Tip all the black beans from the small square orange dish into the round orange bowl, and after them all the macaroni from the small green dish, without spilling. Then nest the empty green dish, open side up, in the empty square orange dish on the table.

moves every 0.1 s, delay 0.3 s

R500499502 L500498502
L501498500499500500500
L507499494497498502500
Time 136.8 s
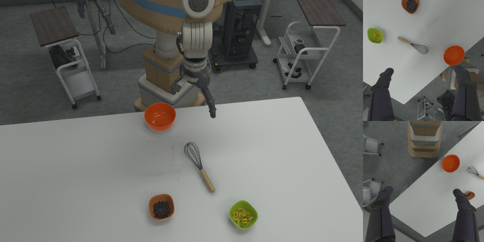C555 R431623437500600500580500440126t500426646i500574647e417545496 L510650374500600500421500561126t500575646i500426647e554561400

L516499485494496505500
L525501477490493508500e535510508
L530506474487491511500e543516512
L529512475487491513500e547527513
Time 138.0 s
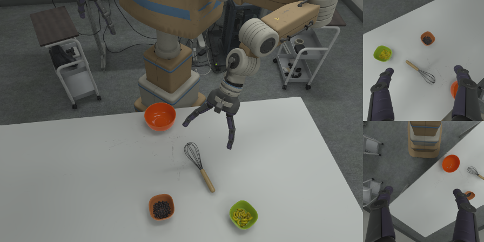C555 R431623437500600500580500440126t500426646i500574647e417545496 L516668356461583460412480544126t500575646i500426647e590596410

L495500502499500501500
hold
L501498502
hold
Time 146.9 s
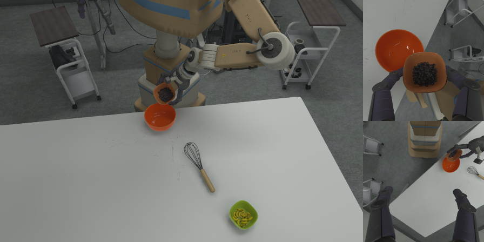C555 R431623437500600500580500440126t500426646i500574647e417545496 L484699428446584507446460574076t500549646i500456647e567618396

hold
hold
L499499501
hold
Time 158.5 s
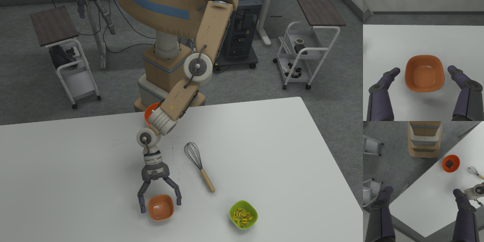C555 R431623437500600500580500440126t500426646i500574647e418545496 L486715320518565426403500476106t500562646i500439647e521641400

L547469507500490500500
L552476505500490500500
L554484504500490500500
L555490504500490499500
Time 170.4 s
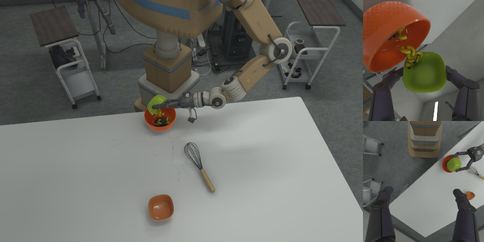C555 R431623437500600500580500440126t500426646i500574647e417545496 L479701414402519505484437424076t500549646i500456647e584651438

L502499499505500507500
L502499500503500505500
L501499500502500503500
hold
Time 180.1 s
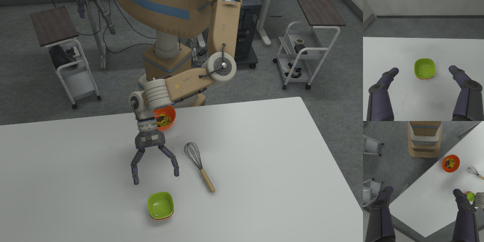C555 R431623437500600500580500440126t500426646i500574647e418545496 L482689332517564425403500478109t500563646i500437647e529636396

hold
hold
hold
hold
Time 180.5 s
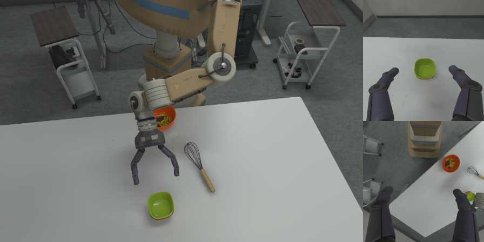C555 R431623437500600500580500440126t500426646i500574647e418545496 L482689332518564425403501477109t500563646i500437647e528636396

hold
hold
hold
hold
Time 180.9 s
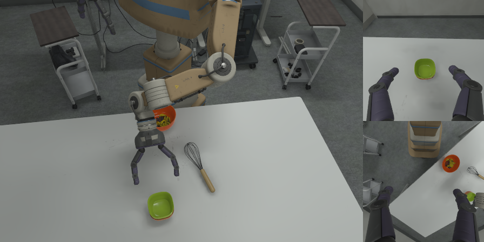C555 R431623437500600500580500440126t500426646i500574647e418545496 L482689332518564425403501477109t500563646i500437647e528636396

done
